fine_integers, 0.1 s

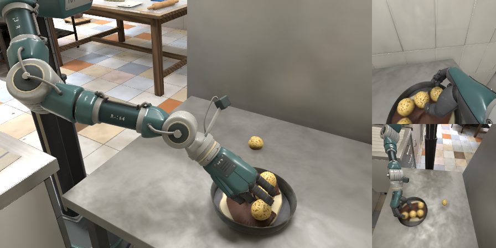R 738 -292 87, 44 44 -78, 77 -64 7, 50, tips 15 14 124, 24 79 125, 7 80 125, -9 40 66, -22 39 60. Camera 757 -825 573, -28 80 -53, 94 34 0
73768,-29230,8689,-24942,-12095,-9218,5033,1509,1399,12404,2411,7886,12503,655,7976,12482,-948,4005,6608,-2162,3870,5980

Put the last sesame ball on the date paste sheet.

72336,-24339,9863,-24741,-11855,-9704,5057,1519,1381,12405,2407,7856,12504,652,7982,12479,-948,4009,6618,-2148,3863,5977
